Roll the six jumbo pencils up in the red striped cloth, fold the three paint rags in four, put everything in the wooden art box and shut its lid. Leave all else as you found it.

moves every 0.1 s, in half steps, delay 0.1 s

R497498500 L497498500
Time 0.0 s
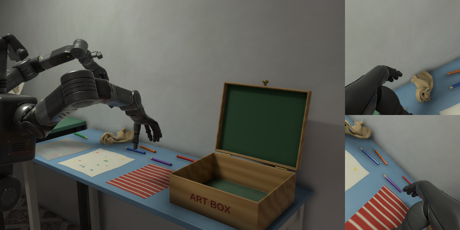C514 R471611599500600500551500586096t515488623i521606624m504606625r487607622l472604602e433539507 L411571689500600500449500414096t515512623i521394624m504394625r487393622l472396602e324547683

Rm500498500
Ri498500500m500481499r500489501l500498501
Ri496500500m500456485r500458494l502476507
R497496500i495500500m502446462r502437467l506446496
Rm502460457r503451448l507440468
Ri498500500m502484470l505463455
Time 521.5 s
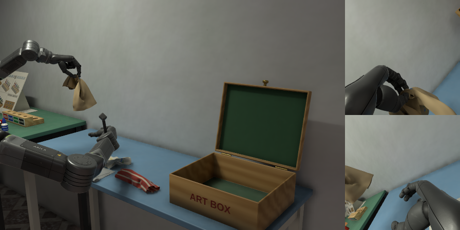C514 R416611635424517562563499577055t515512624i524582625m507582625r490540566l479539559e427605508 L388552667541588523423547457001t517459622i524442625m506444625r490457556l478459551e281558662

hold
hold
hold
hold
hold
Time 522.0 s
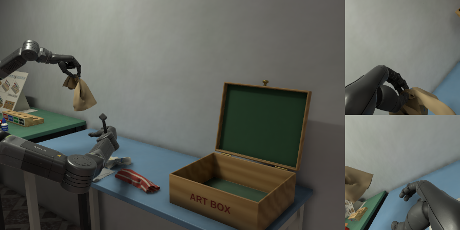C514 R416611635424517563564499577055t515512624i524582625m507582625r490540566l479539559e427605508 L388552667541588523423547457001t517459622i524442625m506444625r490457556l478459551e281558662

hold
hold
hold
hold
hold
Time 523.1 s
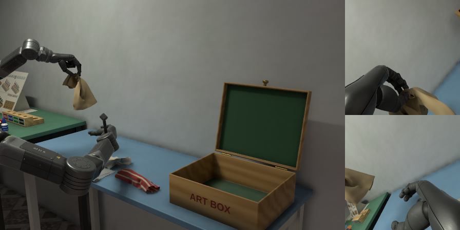C514 R416607633423509563564500577054t515513624i524581625m507581625r490540566l479539559e425609507 L389550665541588523423547457001t517459622i524442625m506444625r490457556l478459551e283556661

R496466485519500521500t500501500e475552497 L508478484
R496466485519500521500t500506500i500497500m500497500r500500499e470558501 L508478484
R497466487519500521500t500501500i500498500m500498500r500499500e468558505 L508478484
R497464487518500519500t500506500i500497500m500497500r500500499e469550509 L509478485
R496466488517500522500t500499500i500499500m499500500r500500501e467550510 L509476485
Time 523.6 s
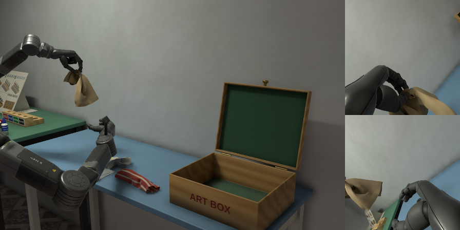C514 R416598630424485563564500577048t515516624i524579625m507579625r490540566l479539559e419621506 L392545661541588522423547457001t517459622i524442625m506444625r490457556l478459551e287553659

R495464486517498522500i499500500e469546512 L508476484
R496466485516498521500t500498500i500501500e469542512 L508478484
R497464487518500519500i500501500e470540513 L509478483
R496466488519500521500t500501500i501500500m501500500e467540516 L508476484
R496466488519500521500i500499500m501499500e468538517 L508478484
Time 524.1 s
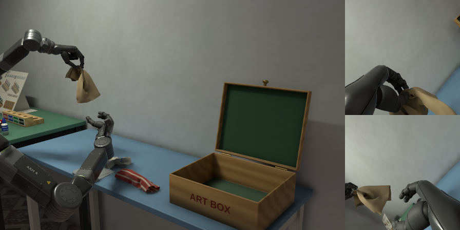C514 R416590627428465560563500577048t515516624i524579625m506579625r490540566l479539559e413629508 L395540658541588522423547457001t517459622i524442625m506444625r490457556l478459551e291550657

R495464486517500522500i500500501e465536520 L509478485
R493466488516500521500t500506500i499497500m500497500r500500499e465534520 L509478483
R494466489518500519500t500501500i500499500m500499500e464534525 L508476484
R492468493518500519500e461534531 L508476484
R490474497519500521500e455536537 L509478485
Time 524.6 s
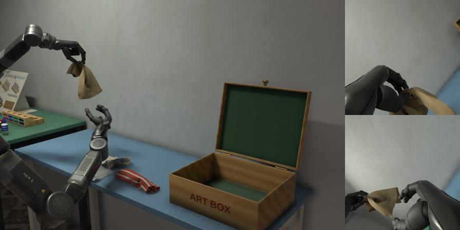C514 R416581623436445553563500577043t515519624i523577625m507577625r490540566l479539559e404638512 L398535654541588523423547457001t517459622i524442625m506444625r490457556l478459551e295546654

R488478501517500522500e446538545 L508476484
R486482505517500522500t500499500 L508478484
R485484509518500519500 L508478484
R484486512518500519500 L508478484
R486486511518500519500 L508478484
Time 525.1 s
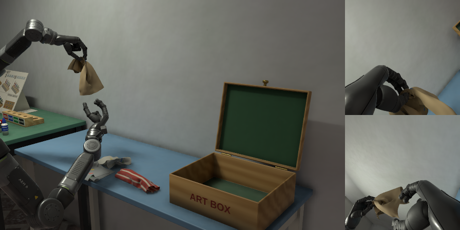C514 R414576624449425542563500577045t515517624i524577626m507577625r490540566l479539559e389648525 L401530650541588522423547457001t517459622i524442625m506444625r490457556l478459551e299541649

R485484509516500521500 L509478485
R485484509517500522500 L509478483
R485486509516500521500 L509476483
R486488508516500518500 L508478484
R488488507514500515500 L506482488
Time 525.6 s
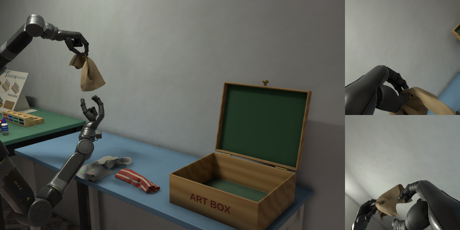C514 R411572626462413532563501577045t515517624i524577626m507577625r490540566l479539559e377651534 L404525646541588522423547457001t517459622i524442625m506444625r490457556l478459551e302538646

R491490505510500513500 L505486491
R492492503507500509500e481500518 L502490493
R496494501 L501494494
hold
hold
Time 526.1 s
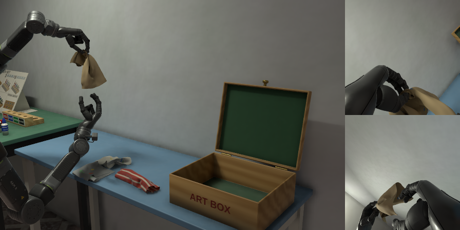C514 R410570627471407524563500577045t515517624i524577626m507577625r490540566l479539559e369652540 L405523645541588522423547457001t517459622i524442625m506444625r490457556l478459551e305536643

hold
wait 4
R497494500t500501500i500499500m500499500
R494488502t500503500i500497500m500497500
R492480503t500505500
R491478505t500502500 L497496500
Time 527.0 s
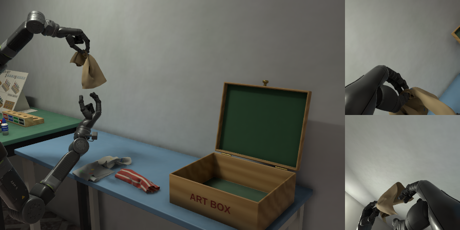C514 R409568628471407524563500577041t515519624i524575626m507575625r490540566l479539559e370651541 L405523644541588523423547457001t517459622i524442625m506444625r490457556l478459551e305536643

R492476506t500502500i500498500m500498500
R492476506t501509498i500495499m500495499r500500498l500501498
R492474506t500501500i500499500m500499500r500500501l500501500
R491476505t500505499i500497499m500497499r500500499
R491476505t499498501i500499501m500499501r500500501l500500501
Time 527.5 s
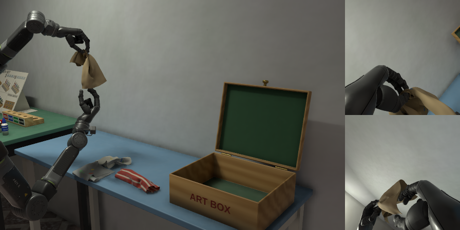C514 R408564629471407524563500577032t515524624i524572625m506571625r490540565l478540559e371650543 L405522645541588523423547457001t517459622i524442625m506444625r490457556l478459551e305536643

R492480503t500502500i500499500m500499500
R494484502t501508498i499496499m500496499r500500499l501500498
R496490501t500501500i500498500m500499500r500500501l501500500
R497492500t500507499i500496500m500496499r500500499l500500499
Rt499496502i500500501m500500501r500500501l500499501
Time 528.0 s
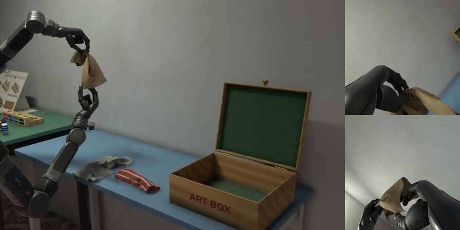C514 R407560630471407524563500577025t516528623i523568625m506568625r490540565l479540559e373649544 L405522645541588523423547457001t517459622i524442625m506444625r490457556l478459551e305536643

Rt499496501i500501500
Rt500498501i500499500m500499501l500500501
Rt500504499m500499499
Rt501511497i500494499m500496498r500501498l500501499
Rt500502500i500499500m500499500r499500500l501500500
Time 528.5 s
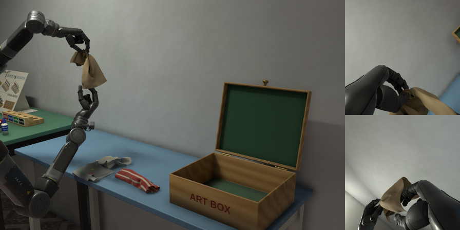C514 R407560630471407524563500577022t515529624i523566625m506566625r490540566l478539559e373649544 L405522645541588523423547457001t517459622i524442625m506444625r490457556l478459551e305536643

Rt500505499i500498500m500497500r500500499l501500499
Rt500496501m500500501r500500501l500500501
Rt500499500i500499500
Rt501507498i499496499m500496499r500500499l500500499
Rt500499500i501500500m500499500r500500501l500499500
Rt500506499i500497499m500496499r500500499l500500499
Rt499496502i501501501m500500501r500500501l500500501
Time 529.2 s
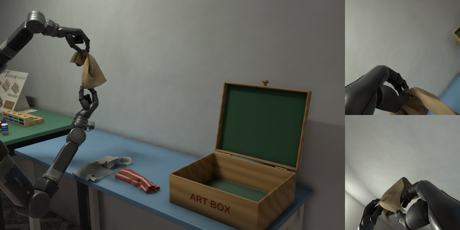C514 R407560630471407524563500577011t516536622i523561625m506562624r490540565l479539559e373649544 L405522645541588523423547457001t517459622i524442625m506444625r490457556l478459551e305536643

Rt500498501i500501500
Rt500505499i499497500m500497499r500500499l501500499
Rt500499500i499500500m500499500r500500501l501500500
Rt500506498i500497499m500497498r500500499l500500499
Rt500497502i501500501m500500501r500500501l500500501
Rt500503500i500499500m500499500r500500499
Rt501510497i499495499m499495499r500500497l500500498
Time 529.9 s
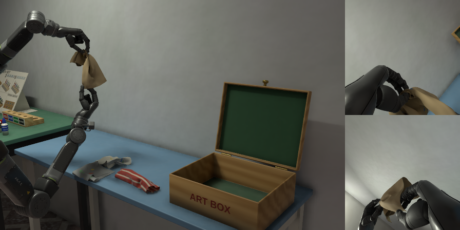C514 R407560630471407524563500577007t515537623i524559625m507559624r490540565l479539559e373649544 L405522645541588523423547457001t517459622i524442625m506444625r490457556l478459551e305536643

Rt500501500i500499500m499500500r500500501l501500500
Rt500504499i500497499m500498499r499500500l500500499
Rt499494502i501502501m501502501r500500502l500500502
Rt500504499i500498500m500497500r500500499l500500499
Rt501511496i499495498m500494498r500500497l501500498
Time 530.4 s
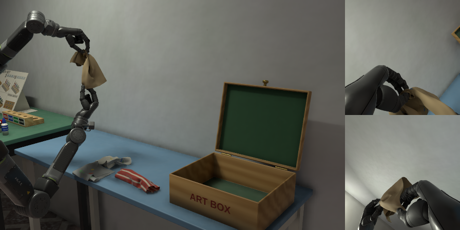C514 R407560630471407524563500577001t515541623i523557624m506557624r490540565l478539559e373649544 L405522645541588523423547457001t517459622i524442625m506444625r490457556l478459551e305536643

Rt502517493i498491497m499491496
Rr500500497l501501497
Rr500500497
Ri499493497l500500498
Rt502514494r500500497l500500498
Rl500500498
Rr500501497l500501498
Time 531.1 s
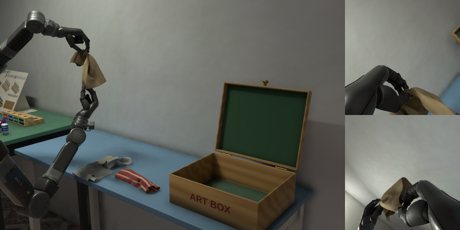C514 R407560630471407524563500577000t516544622i523555624m505554623r490540559l479540553e373649544 L405522645541588523423547457001t517459622i524442625m506444625r490457556l478459551e305536643

Rl500501498
hold
Rr500501499l500501499
hold
Rr500502499
hold
hold
Rr499501500
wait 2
R499496498496500495500 L494500502499500498500
R502494499493500491500 L488502507497500500500
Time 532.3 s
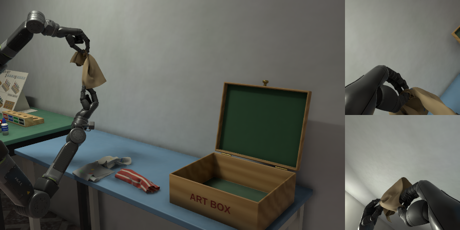C514 R407560630471408524563500577000t516544622i523555624m505554623r490543556l478542551e373649544 L405522645541588522423547457001t517459622i524442625m506444625r490457556l478459551e305536643

R502488499488500484500 L480504513494502499500
R502486499485500481500 L475504517494502499500
R502486499483500478500 L472504519493502498500
R502486499482500476500m500494497 L474504518493502501500
R502486499480500478500 L474506518493502501500e476510518
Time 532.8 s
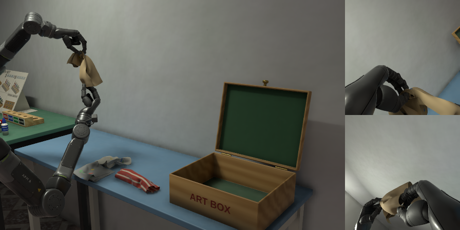C514 R407558631458416535563500577000t516544622i523555624m505554623r490543556l478542551e389645537 L401524648542589518423546456001t517459622i524442625m506444625r490457556l478459551e301539647

R502486499480500478500 L474506518493502501500e474508518
R500486500483500478500i498492497 L474506518493502498500
R498484501482500476500 L474508518493502498500
R500486503482500476500 L475512517493502501500
R500484500482500476500 L477512516493502501500
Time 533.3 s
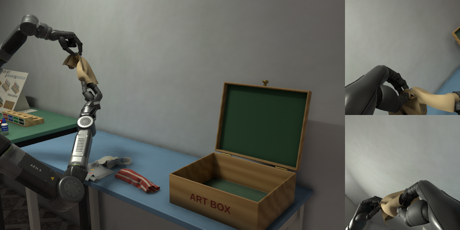C514 R407555632441435548563500577000t516544622i523555624m506554623r490543556l478542551e414627524 L394527653543590511422543455001t517459623i524442625m506444625r490457556l478459551e294543653

R500486500481500479500 L478514514493502501500
R498484501480502478500 L478516514492502499500
R498484504480500478500 L478518514
R498484504482500476500 L481520515493500501500
R498484504482500476500 L483522514493500501500
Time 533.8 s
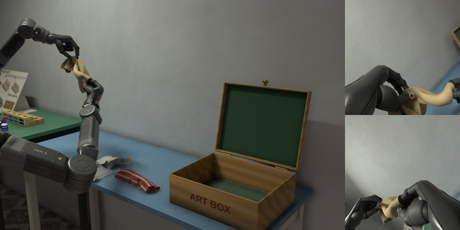C514 R407553633431456557563500577000t516544622i523556624m506553623r490543556l478542551e427604515 L390532657543590505422541453001t517459623i524442625m506444625r490457556l478459551e289548657

R495484504482500476500 L484522512492502499500
R495482504480500478500 L483524511492502499500
R495482506480500478500 L483524511492502499500
R496482505480500478500 L483524514493502501500
R495484506482500476500 L484524512493502501500
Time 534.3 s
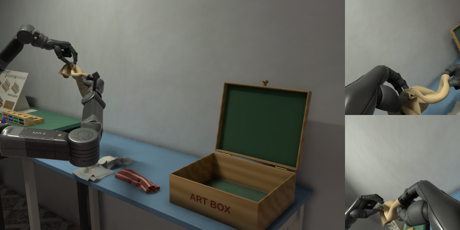C514 R406551635425477562563500577000t516544622i523556624m506553623r490543556l478542551e432585511 L386537659544590499421538451001t517459623i524442625m506444625r490457556l478459551e286552659

R495484506482500476500 L484524512493502501500
R495482506480502478500e496426501 L483524511493500498500
R495482506481502479500e493430501 L485522509494500499500
R494486505485500481500e492444503 L485520509494500499500
R495488504489500486500e492456503 L489512506494502499500
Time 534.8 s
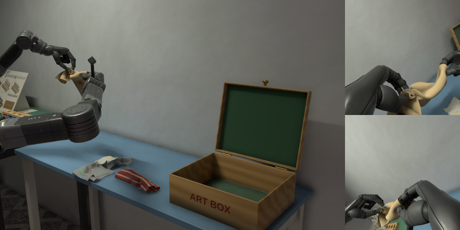C514 R406548636423503564564500577000t516544622i523556624m506553623r490543556l478542551e431562510 L383544662544589493421535450001t517459623i524442625m506444625r490457556l478459551e281559662

R497492502491500489500 L492510506
R496492501493500491500 Lt500489496i498508497m500506497r500501502l500500501
R497496500491500489500 L497500500t499500500i499502499m500500499r500501504l501502505
R497494500488500484500 Lt498509502i500496500m501494501r500502508l500501505
R497490500485500481500 Li501497501m500496501l500501503
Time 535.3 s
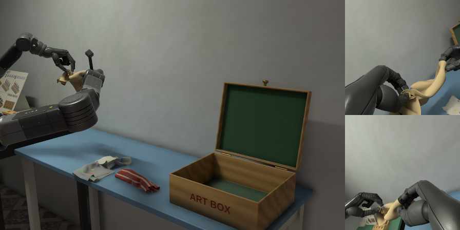C514 R406547637424514563564500577000t516544622i523556624m506553623r490543556l478542551e430557510 L382546663544589491421534450003t517460623i523442625m506443625r490459559l478460554e280560663

R494488499482500481500 L496496501t499512501i501492500m500492500r500501505l500500502
R494488499481500479500 L494496502t499504500i500498500m500498500
R494488499480500478500 L491494505t500506500i500494500m500494500l500500502
R497488500480500475500 L486494508t500502500i500498500m500498500r500500501
R497490500480500475500e481456515 L480492513t500507500i500493500m500493500
